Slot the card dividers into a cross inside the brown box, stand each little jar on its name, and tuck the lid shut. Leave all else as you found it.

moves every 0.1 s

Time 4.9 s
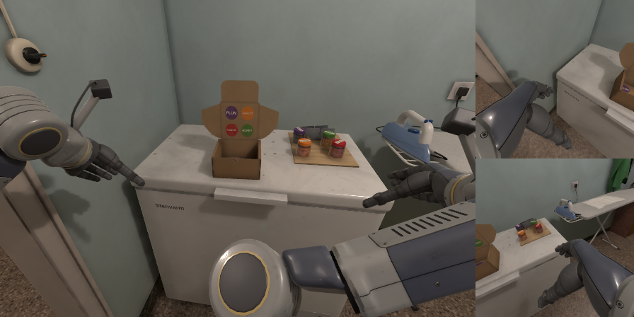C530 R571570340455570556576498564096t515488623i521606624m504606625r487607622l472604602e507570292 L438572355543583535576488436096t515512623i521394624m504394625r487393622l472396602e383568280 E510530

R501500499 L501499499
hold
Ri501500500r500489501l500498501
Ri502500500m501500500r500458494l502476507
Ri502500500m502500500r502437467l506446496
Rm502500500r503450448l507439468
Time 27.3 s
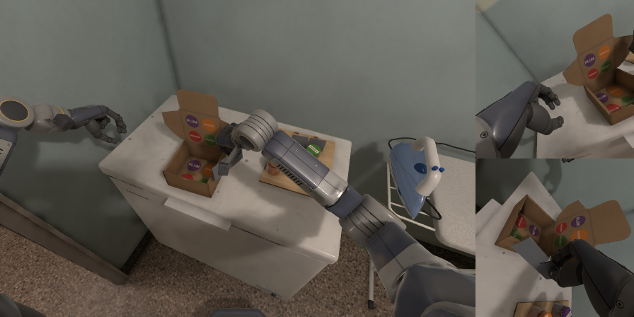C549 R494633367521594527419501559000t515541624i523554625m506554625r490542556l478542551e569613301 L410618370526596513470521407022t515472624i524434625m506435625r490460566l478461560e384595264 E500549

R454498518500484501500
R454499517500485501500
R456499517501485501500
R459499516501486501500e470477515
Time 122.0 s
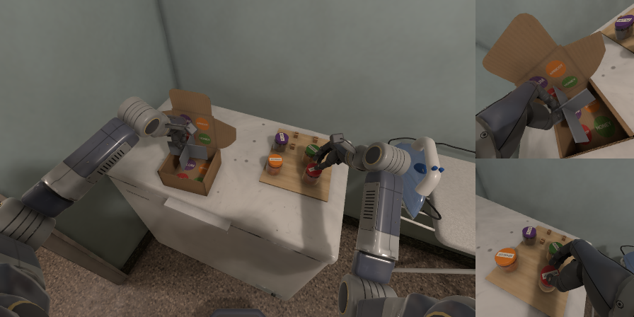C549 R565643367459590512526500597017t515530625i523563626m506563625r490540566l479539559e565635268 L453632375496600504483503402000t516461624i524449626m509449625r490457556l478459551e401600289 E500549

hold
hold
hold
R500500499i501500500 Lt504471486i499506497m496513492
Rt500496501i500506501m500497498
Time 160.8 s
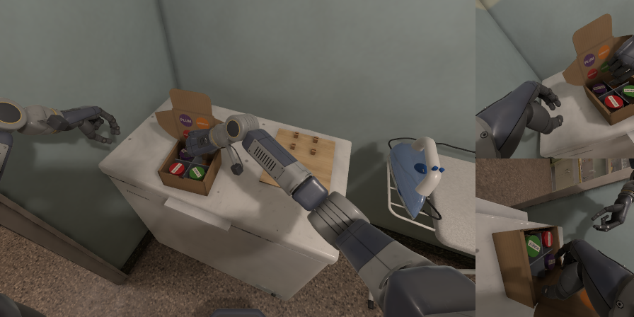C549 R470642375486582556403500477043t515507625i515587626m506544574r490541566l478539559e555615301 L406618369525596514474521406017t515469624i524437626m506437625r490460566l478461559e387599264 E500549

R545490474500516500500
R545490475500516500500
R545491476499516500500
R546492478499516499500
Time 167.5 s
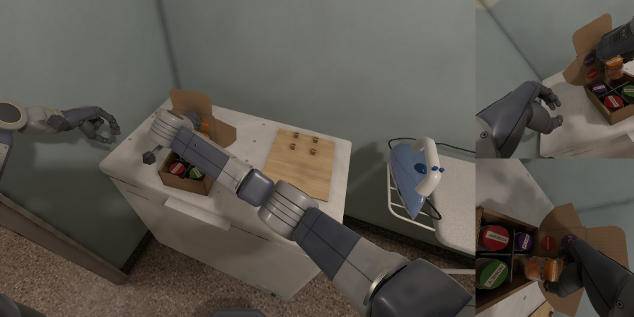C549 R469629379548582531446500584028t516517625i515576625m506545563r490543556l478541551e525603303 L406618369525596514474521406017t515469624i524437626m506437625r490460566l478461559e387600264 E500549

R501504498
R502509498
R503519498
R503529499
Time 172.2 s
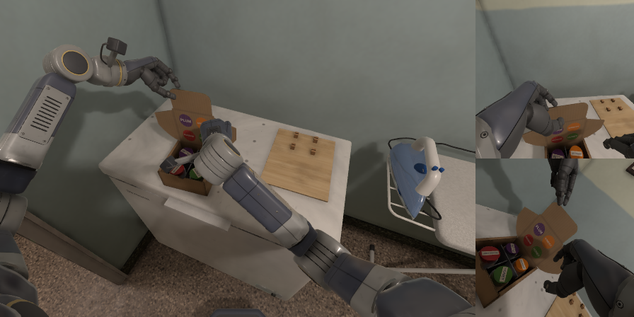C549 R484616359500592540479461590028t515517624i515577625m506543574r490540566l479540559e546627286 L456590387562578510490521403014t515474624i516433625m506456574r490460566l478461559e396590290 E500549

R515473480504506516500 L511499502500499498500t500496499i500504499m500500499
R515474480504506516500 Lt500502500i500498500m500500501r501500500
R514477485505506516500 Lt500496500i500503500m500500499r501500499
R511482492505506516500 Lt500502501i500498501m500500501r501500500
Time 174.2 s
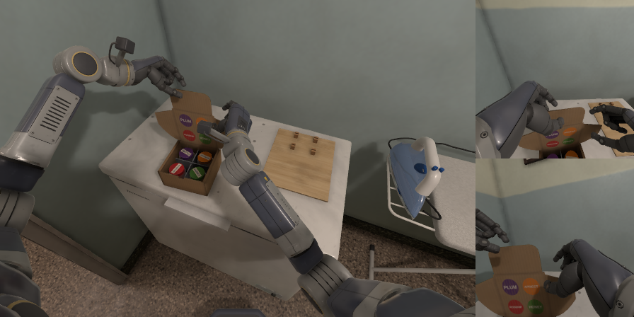C549 R486609381448553567549455574028t515517624i515577625m506543574r490540566l479540559e547632276 L459590388563577511491521403015t515474625i516432626m506457574r490460566l479461559e398590291 E500549

R498503505 L505505498
R495506510e500495510 L509509499
R492509513 L512512499
R493509514 L511512498
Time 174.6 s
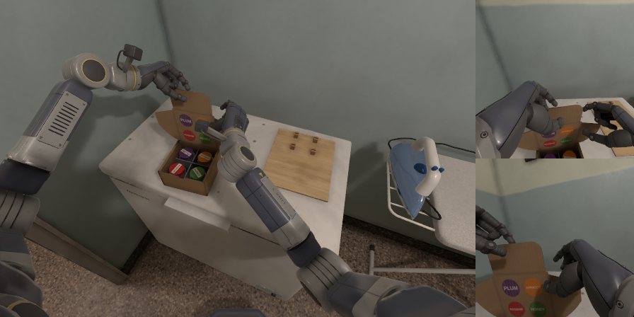C549 R484612386448553567549454574028t515517624i515577625m506543574r490540566l479540559e546631280 L462594388563577511491521403015t515474625i516432626m506457574r490460566l479461559e399592291 E500549

R494507511 L507510495501500500500
R498503506 L503507488503500500500
R501501503 L500507482504500500500
L498509479506501499500e493519478
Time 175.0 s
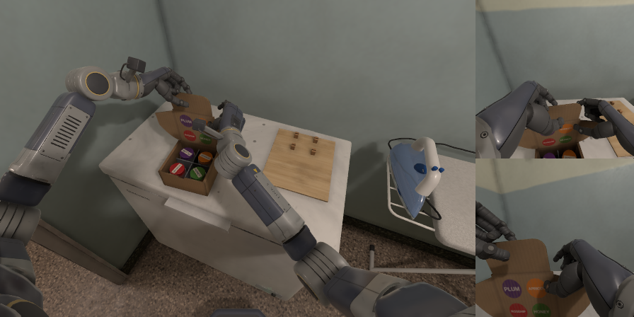C549 R482614390448553567549454574029t515516624i515577625m506543574r490540566l479540559e545629282 L462596385562577515492526404015t515474625i516432626m506457574r490460566l479461559e398597287 E500549

Rt500501500 L498511478509501498500r501500500
L498514478510501498500
Rt500502500 L498516479511501498500
Rt500503500 L498518481511500498500
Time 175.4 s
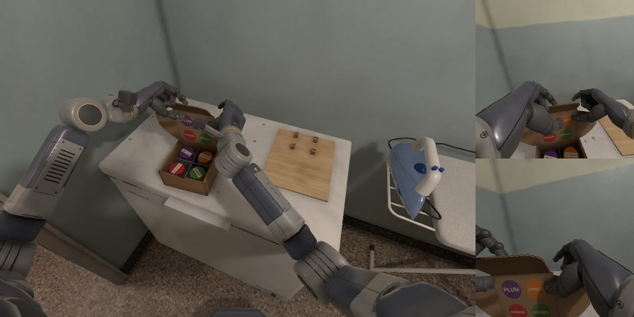C549 R482614390448553567549455574030t515515624i515577625m506543574r490540566l479540559e545629282 L460600376564572527492542410015t515474625i516431626m506457574r490460566l479461559e397609274 E500549

L498519483511500498500i499501500
R502501499 L499521486511501498500
R503501499 L500521489511501499500i500503499e517524474
R505501498500500500500t499503499 L500516494508500500500i500504499
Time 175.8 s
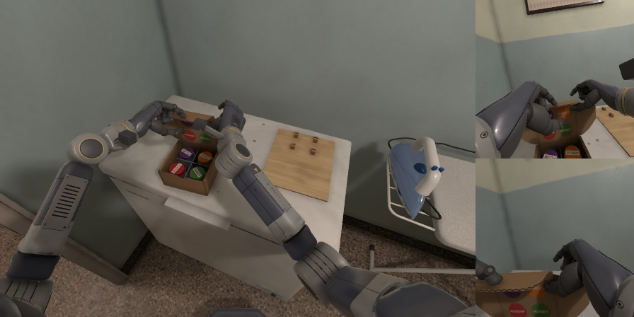C549 R482614390448553567549455574029t516516625i515577625m506543574r490540566l479540559e545629282 L459608371565565539493557418016t515474625i515430626m506457574r491460566l479461559e404622261 E500549

R507499495 L501507499504500500500i500505499
R511495490t498504499 L504490505497501500500
R513491486t499501500i500496500 L504474511490500501500
R515491486497501502500t500498500 L499469513487499501500i500502500
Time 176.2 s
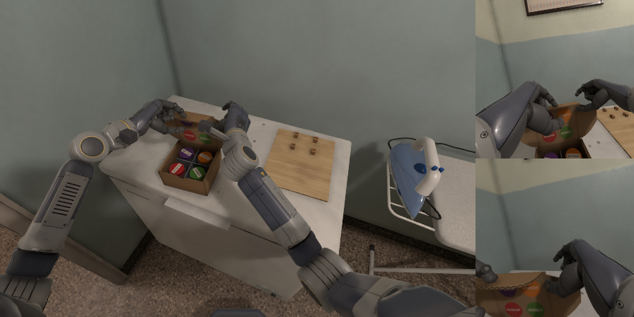C549 R486612386448553567549455574026t515519624i515576625m506543574r490540566l479540559e547631279 L460605373565566537492554416014t515474625i515434625m506457574r491460566l479461559e402618266 E500549

R518494487494504504500i500496500 L492471514487498500500
R521496490491506506500i500496500 L477480514488495497500i500499500e485472519
R524499492489508508500i500496500 L464491514488492495500e488479508
R525501492488509508500i500496500 L457502517488491495500i500498500e492485505
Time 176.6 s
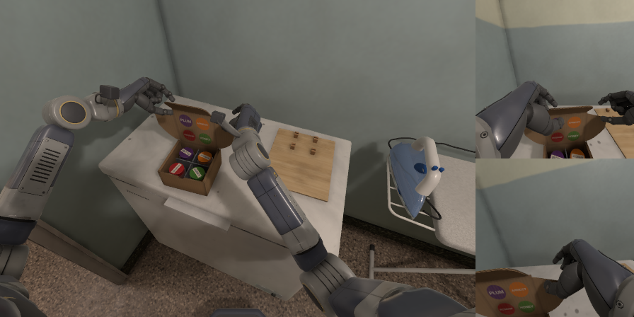C549 R495611382449557564559469575026t515516624i515571625m506543574r490540566l479540559e548632277 L450597380566570528500537407014t515474625i515433625m506457574r491460566l479461559e394605274 E500549

R524503493487509508500t500502500i499500500 L457509520488490495500e496488508
R520506495487508508500i500501500m500500499r500500499 L461515523488490495500e499489511
R516509496488508508500t500505500i500498500m499500500r499500500 L466519525488491495500e501488515
R509513497488508508500 L472524528488491495500
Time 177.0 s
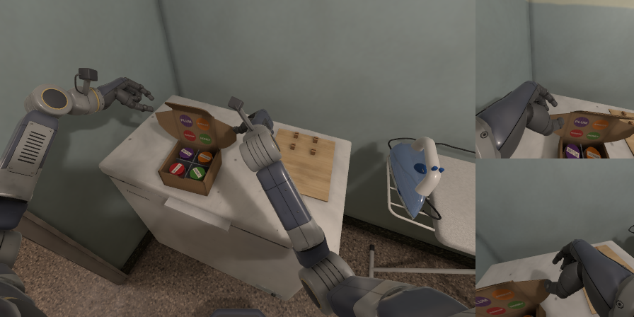C549 R504614380449563559571491570023t515518624i515570625m506543574r490540565l479540559e547631278 L432603390568569524516518403015t515474625i515432625m506456574r491460566l479461559e393600278 E500549

R503516499489508508500t500504500m500500501r500500501 L477527529488490495500
R501514500491507506500t500504501 L483529525488490495500
R501510499494505504500 L489529517489490495500
R501504498497502502500t500501500 L495523508491492497500
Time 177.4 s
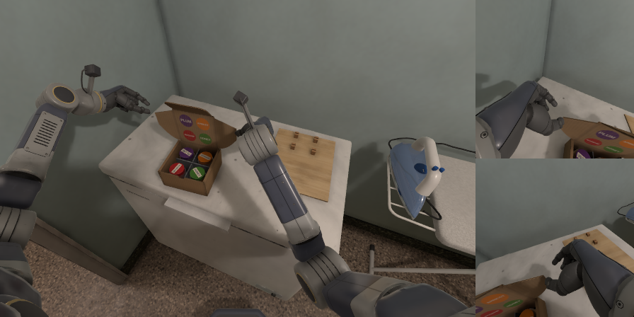C549 R505620379449566555577508563017t515523625i515568625m506543574r490540566l478540559e545630280 L423616400571567522531498405015t515474625i515432625m506456574r491460566l479461559e398597286 E500549

R501501498t500501500i500498500m500500499r500500499 L499516502494495498500
Ri500501500m500501500r500500499 L501507499
Rt500502500i500499500m500500499 L501501498499499500500
Ri500501500m500500501r500500501
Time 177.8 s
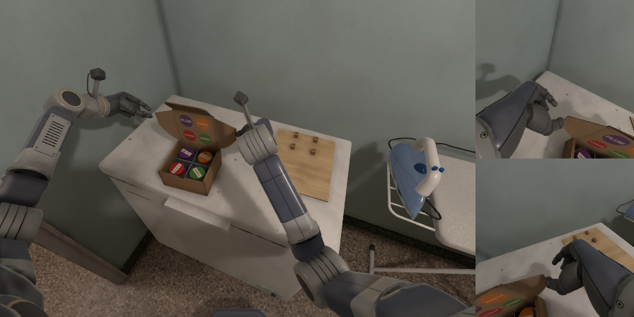C549 R504621379449567554578508562016t515524624i515568625m506544574r490540566l479540559e545630280 L423621401572566521535491407015t515474625i515432625m506456574r491460566l479461559e399597288 E500549

L501499499
L502499499
R498501500500501500500 L505501498501499500500
R494504500501503500500 L509503496501497501500e498504494
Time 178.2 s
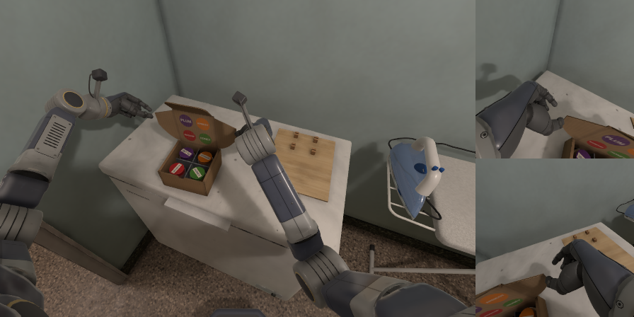C549 R504621380450567555578508561015t515525624i515568625m506543575r490540567l479540559e545630280 L424621401571567522537492407015t515474625i515432625m506456574r491460566l479461559e399598287 E500549

R489506501501506500500 L513505493501495501500e496506491
R484506502501508499500 L517506492501493501500e497508489
R482504502500509499500 L519505492501491500500
R482502502500510500500t500504500i500496500 L520502492501490500500t500495500i500503500
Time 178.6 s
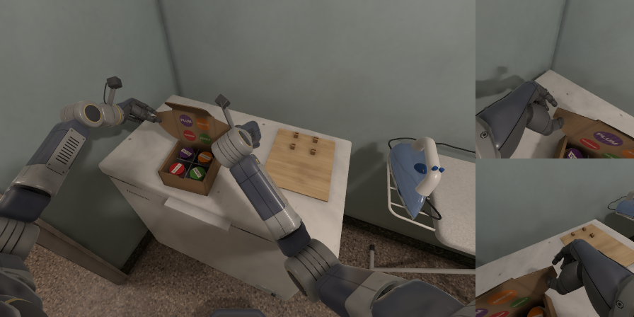C549 R497624381458567561585507551015t515526624i516568625m506543575r490540567l479540559e540628283 L431624399567567531547493412014t515474625i515432625m506456574r491460566l479461559e397601282 E500549

R487499501500511500500t500505500 L515500492500489500500t500494500i500504500
R492499498500511500500t500505500i500495500 L510499493500489500500t500494500i500504500
R496499496501511500500t500504500i500495500 L504499494501489500500t500495500i500504500
R498499495501511499500t500504500i500495500 L501499495501489500500t500495500i500504500
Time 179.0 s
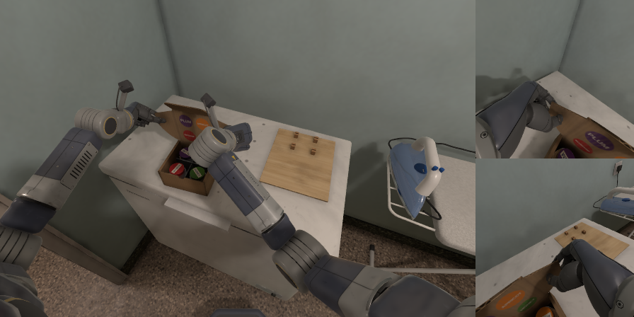C549 R493624381469566568593506536006t515532624i516563626m506543575r490540567l479540559e534624286 L434624397561567543561494421005t515467625i515437625m506457574r491460566l479461559e397605279 E500549

R499499495500509499500t499504500i500495500 L501499494500490500500t499495500i500504500
R498500494500508500500t500501500i500498500 L501499493500492500500t500499500i500501500e502505497
R498500493500506499500t500507498i501492498m500500498r500500498 L500499493501494501500t501493497i501507497m500500499r499500499l500500499
R497500492500504498500t502514495i503485494m500500497r500500497l500500498 L500500492501496501500t502486495i503515495m500500497r499500497l500500497
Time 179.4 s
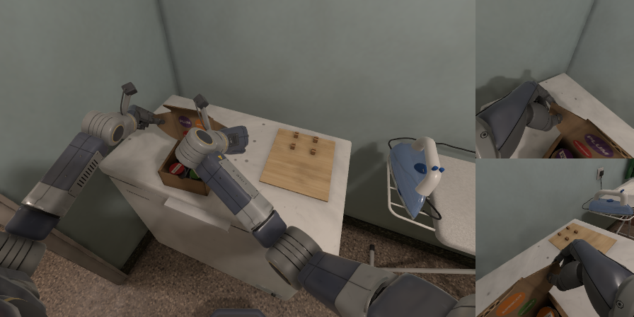C549 R493624378478567571597505526003t515534624i516560626m506543574r490540566l479540559e530622287 L433624394555567550570495429002t515464624i516439625m506456574r490460565l479461559e399608277 E500549

R497500491t502518493i503481492m500500497r500500497l501500497 L501500490501498501500t502481493i503518494
R495500491501501499500i502485494m500500497r500500497 L501499488502499502500i502515495m500500497r500500497l501500497
R493500489501497498500m500500497r500500497l501501498 L503499486502504502500m500500497r500500497
R491500489500491498500m500500497r500500497l500500498 L505500485501509501500i502514495m500500497l501499498
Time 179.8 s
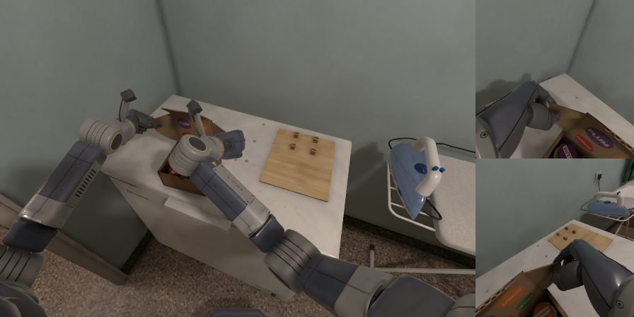C549 R490625374478567571596502528000t514540622i516556624m506544570r490540562l479540556e529622285 L433625389555567550568498427000t514458622i516442624m506456570r490460561l479461555e399611272 E500549

R488500490500486499500m500500497r500500497l500500498 L508500485501513501500m500500497r500500497l500500498e489493490
R487500492500484500500t503507498i502490496 L511500486501516501500t503492497i502511496
R486500494500485499500t501500500i501496499m500500501r500500501l500501500 L512500487500515501500t501500500i501504499m500500501r500500501l500501500
R487500495500487498500t499497500i500501500l500500501 L511500489501513501500t499503501i500499500l500500501
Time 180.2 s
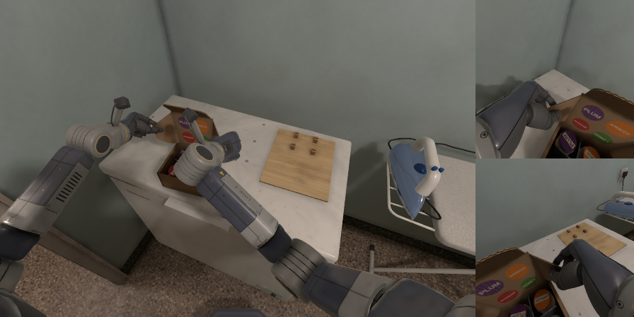C549 R484625372465568565588501547000t516541622i517556624m507544569r490540560l479540554e533626282 L437625384563567538552500414000t516457622i516443624m506456569r490460560l479461554e394608269 E500549

R489500495500490497500t498496500i499503500 L510500490502510503500t498504500i499497500
R490500495500492496500t498496500i499504500 L509500491502508504500t498504500i499496500
R491500496500493496500t499495500i500504500 L510500490501507504500t499505500i500496500
R490500496500492496500t500485502i500514501m500500502r500500502l500500502 L509500490501508503500t500516502i500486501m500500502r500500502l501500502
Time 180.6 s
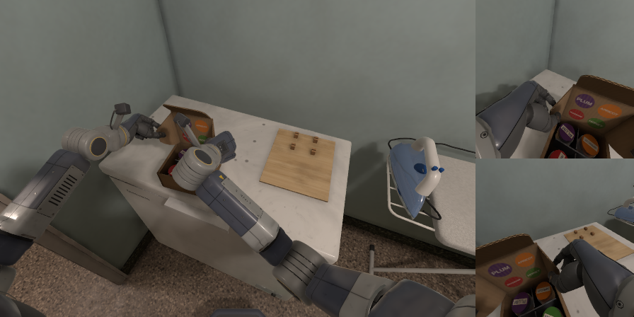C549 R480625370461570560582496558003t514535622i516562624m507544570r490540561l478540555e534627281 L440625380564570533541505409002t514463623i515436624m506456570r490460561l478461555e392607266 E500549

R489500497500490497500t501476503i500525501r500501503 L511500491501510502500t501525502i500475500m500501503l501500503e494493499
R488500498500488499500t501478502i500528500m500500502r500501503 L512500492501512501500t501524501i500471499m500501503r500499503l500500504
R489500500500487500500t500486501i500522499m500500503r500500502l500500502 L513501493500513501500t501516500i501477498m500500503r500500502l500500502
R490500501500487500500i501512498r500500502 L513501494500513500500i501487499r500500502l500500502
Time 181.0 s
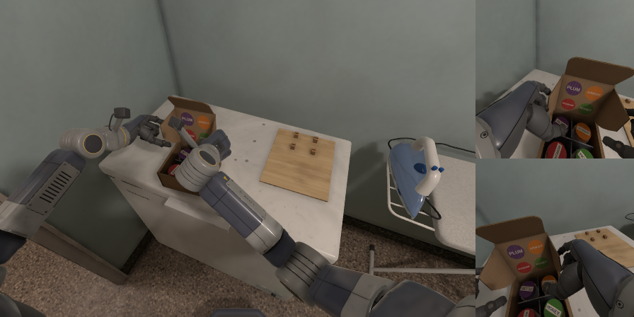C549 R474624369453570553570494571043t515511625i515595624m507544573r490540565l478540558e535628281 L444625377567571522524507403044t515489624i515402623m506457574r490460565l479461559e390604266 E500549

R490501501500488500500t500497500i501503499 L512500495500513500500i501497500
R491501501500488501500i500497501l501499501 L511500496500512500500i501503501r500500501
R496500500500489500500i500493502 L506500498500511501500i501507501
R503500498500491499500i500490502 L499500499501510501500i501509502
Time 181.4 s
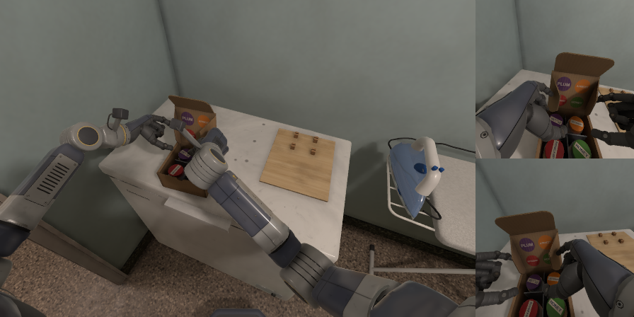C549 R471625369445571544557493582045t515509624i514596624m507544574r490540566l479539559e538628281 L447625375570571511507508401046t515490624i515403623m506457574r490460566l479461560e391604269 E500549

R514499495501491497500i501489502 L488499501503509502500i501510502
R524499491503490495500i501490501 L478499504505509504500i501510502e500496506
R531499489503491493500i501492501 L471498506506509505500i501508501
R533498488503491492500i501494500 L468497508507509505500i500506500
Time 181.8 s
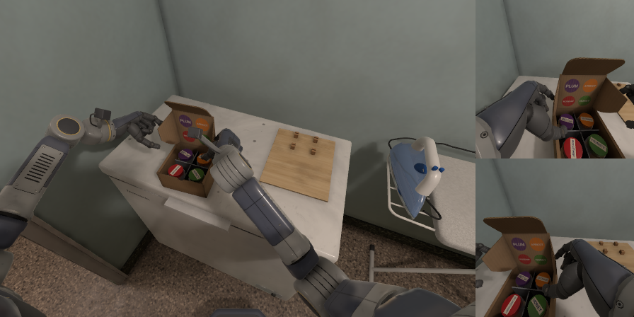C549 R481625365446574539544486588039t515509624i515584626m507544574r490540566l479539559e545633275 L436625377567574506493515401040t515490624i516414626m506457574r490460566l479461560e391603271 E500549

R533498491503491492500i500498500 L470497510507510505500i500502500
R531497497503491493500i500501500 L474497513507509505500i499501500
R528494508503491493500e514500501 L482494521507509505500
R525491518504491492500 L491491528507509506500
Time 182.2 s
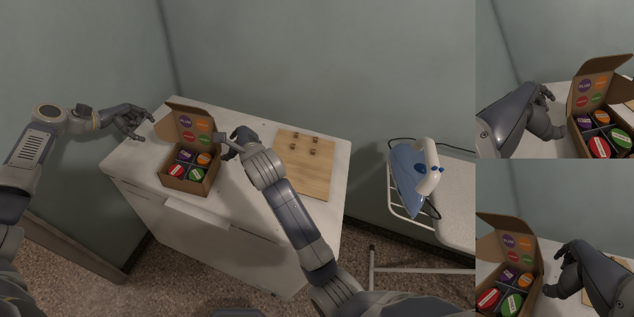C549 R494623367449578536530477593039t515509624i515584626m507544574r490540566l479539559e552635271 L425623385562578505478524405039t515490624i515416625m506457574r490460566l479461560e394599280 E500549

R522490524504491492500 L498489531507509506500
R517491526503491492500 L502490529507509505500
R506493524503491492500 L511492521508509505500
R494495521503491493500 L519496513507508505500
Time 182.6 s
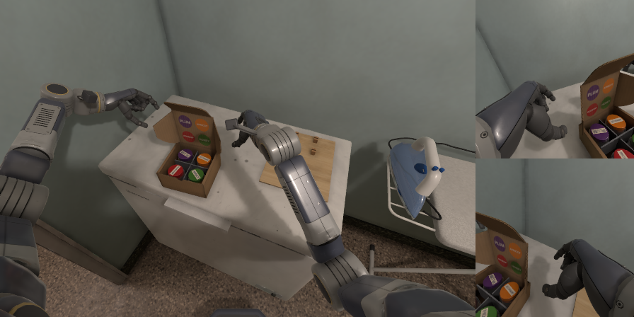C549 R498620377454582533513469594039t515509624i515584626m507544574r490540566l479539559e554631279 L428620396557582505462531413039t515490624i515416625m506457574r490460566l479461560e402589295 E500549

R489497516503493494500 L519498507505506504500
R491498510503496496500 L515498503504504503500
R495499504501498498500 L509499500
hold
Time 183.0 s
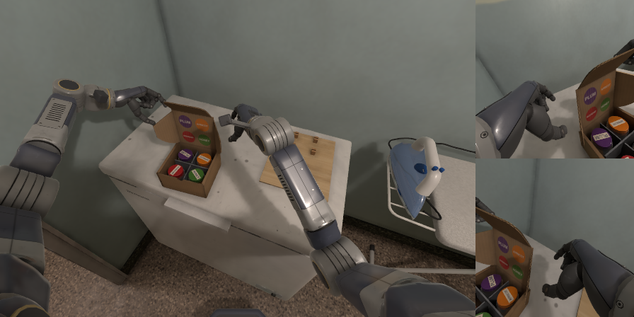C549 R495620382457584532506467594039t515509624i515584626m507544574r490540566l479539559e554628285 L433620398554584506457534416039t515490624i515416625m506457574r490460566l479461560e405588299 E500549

hold
hold
R496499498 L503499495500500501500
R491499496499500501500 L507499492499500501500e494501495
R485500495498500501500 L510499488498500501500
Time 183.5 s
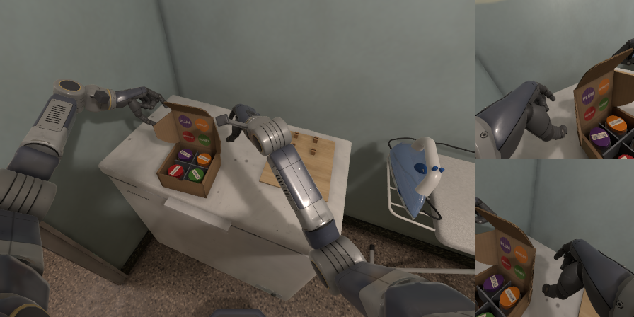C549 R493620381456584532506468594039t515509624i515584626m507544574r490540566l479539559e553628285 L434620397553584505457533416039t515490624i515416625m506457574r490460566l479461560e404589297 E500549

R482500494498500500500 L512499485498500501500
R481499495498500500500 L514499484498500501500
R482499496 L515499485498500501500
R482499496 L515499486
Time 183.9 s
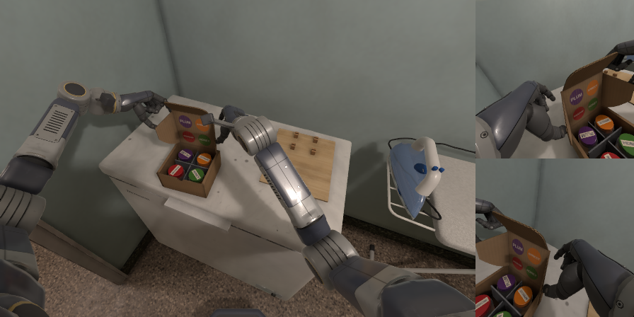C549 R484620379456585529506470595039t514509624i515584626m507544574r490540566l479539559e549626287 L440620391552585503456529415039t515490624i515416625m506457574r490460566l479461560e400593292 E500549

R483500494502500500500t501500500 L514499485501501499500t501501500
R485502490506500500500 L511501483504501497500
R488505485509499500500t502500500 L507504481507500496500
R491508481511499499500 L501506480509500495500e496523476
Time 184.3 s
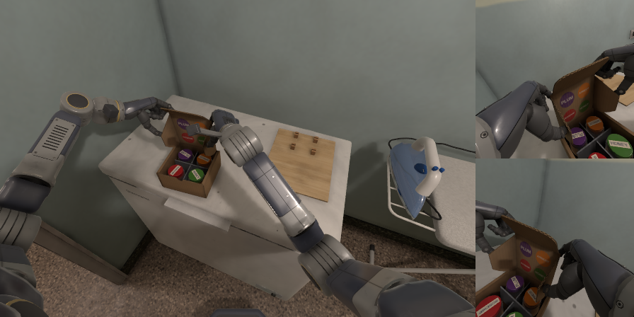C549 R478621376456583536505463593039t514510624i515584626m507544574r490540566l479539559e548628284 L444621384555583507457536417040t514491624i515416625m506457574r490460566l479461560e398600284 E500549

R494510480512500499500 L497508480510501495500t502500501
R495511481513499500500t502499500 L496510481511501494500
R496514482513498500500 L497512482511501494500
R497516484513498500500t503498500 L497514484510502494500
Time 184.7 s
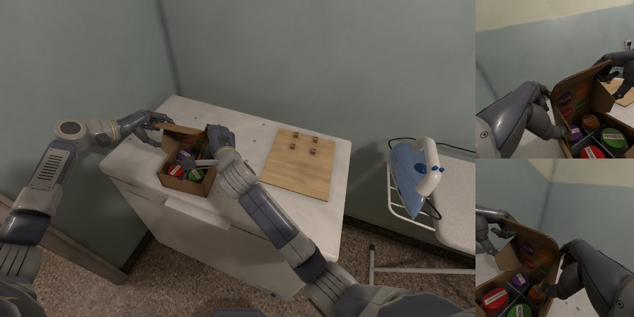C549 R475626368456575550503446584038t514510624i515584626m507544574r490540566l479539559e550635271 L443625377561576520460552425039t514490625i515416625m506457574r490460566l479461560e399612273 E500549

R498516486512498500500 L497515486510503494500t502501500
R499518488512498500500 L496517487510503494500t502501500
R500517489512498499500 L496518489510503494500
R504507490509499496500 L496517491510504494500t502501499
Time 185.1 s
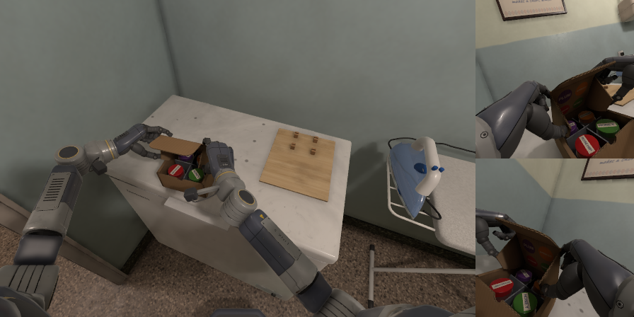C549 R474633364455565561500431572040t516509624i515584626m507544574r490540566l479539559e553638260 L441632373569566529462567436039t515490625i515416625m506457574r490460566l479461560e406620268 E500549

R507496490505500494500 L497514493510507494500
R505485486502502491500 L497509494510510495500
R499481478500503489500t500500501 L497506496509511496500t500502500
R491480470499503489500t499501500 L498506497506508498500
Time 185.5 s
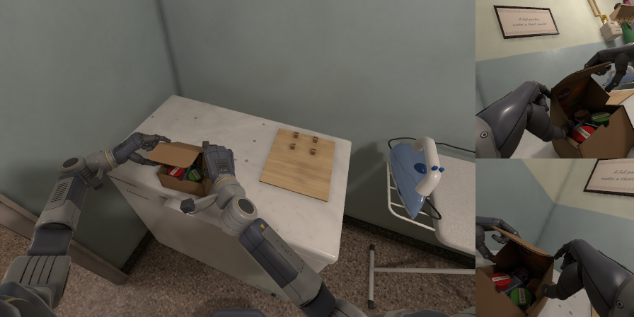C549 R476629357464567565492428569041t517508624i515584626m507544574r490540566l479539559e553638257 L439637370578556528461579452041t516491624i515414625m506457574r490460566l479461560e408619274 E500549

R487482466499504489500 L499506497503505499500i500503500
R484482464499504488500t499501500 L500505498
R482485466498503488500 L501505499501501500500t499499500i500502500
R475492477498503489500 Lt499499500m500500499r500500499l500500499
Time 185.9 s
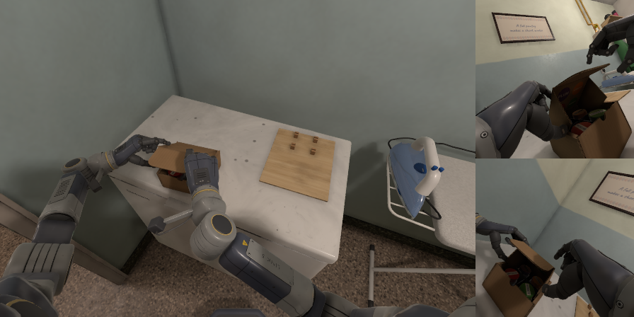C549 R469621342480573565484432571040t515509625i515584626m507544574r490540566l479539559e549637262 L439639370580554526459581457039t517489624i515413625m506457574r490460566l479461560e409617278 E500549

R467500489499504489500
R464505499499504488500
R467506504498503489500 Lm500500499
R474505505499502491500
